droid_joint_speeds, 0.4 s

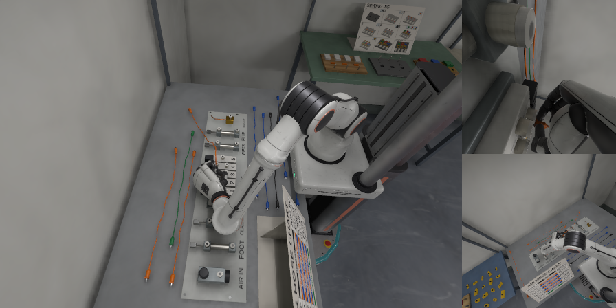R joints -42 50 104 -95 100 54, 500 85 70, -27 -87 -42, 94 -33 7, 0, tips 21 52 154, 26 79 158, 9 64 89, -14 61 80, -31 59 72. Torso joints 558. Base. Camera 460 617 903, -2 -60 -80, -100 -5 6

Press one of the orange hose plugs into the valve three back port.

[-0.02, -0.05, -0.04, 0.00, 0.06, -0.10, 0.98, -0.011, -0.037, 0.016, -0.007, 0.042, 0.020, 0.000, 0.000, 0.000, 0.000, 0.000, 0.000, 0.000, 0.000, 0.000, 0.002, 0.000, 0.000, 0.000]
